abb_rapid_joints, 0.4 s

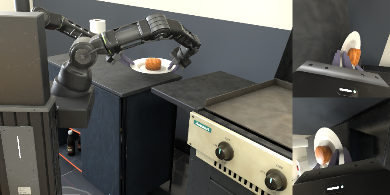R joints 87 46 50 71 -3 51 -18, 512 -618 71, 63 28 -73, -45 -63 -63, 17. L joints -31 78 11 58 31 12 6, 593 -391 71, 31 -76 -57, -3 -61 80, 10. Torso joints 540. Camera -1221 -391 618, 92 -5 -38, -4 -100 4
T_ROB_R: MoveAbsJ [87.1,46.3,50.4,70.7,-3.2,50.9,-18.0], vmax, fine, tool0;
T_ROB_R: g_MoveTo 17.1;
T_ROB_L: MoveAbsJ [-31.4,78.1,11.3,58.4,30.6,12.1,5.9], vmax, fine, tool0;
T_ROB_L: g_MoveTo 10.1;
Set_torso [539.7];

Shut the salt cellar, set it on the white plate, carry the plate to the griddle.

T_ROB_R: MoveAbsJ [97.1,39.2,54.2,74.8,-1.1,54.8,-17.9], vmax, fine, tool0;
T_ROB_R: g_MoveTo 0.0;
T_ROB_L: MoveAbsJ [-39.5,73.8,6.6,59.9,30.9,16.6,12.6], vmax, fine, tool0;
T_ROB_L: g_MoveTo 0.4;
